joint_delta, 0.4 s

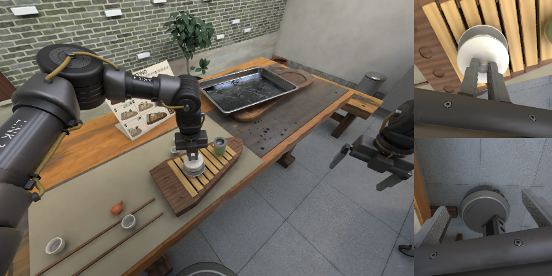R joints 128 64 -127 125 -80 12 2, 400 -431 231, 0 0 -100, -59 -81 0, 110. L joints 99 7 -112 91 -69 9 3, 526 67 136, 0 0 -100, 16 -99 0, 14. Torso joints 743. Base. Head 1 46. Camera 131 2 659, 69 2 -72, 3 -100 0

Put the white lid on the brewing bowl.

L498500499501501498501514 E500500
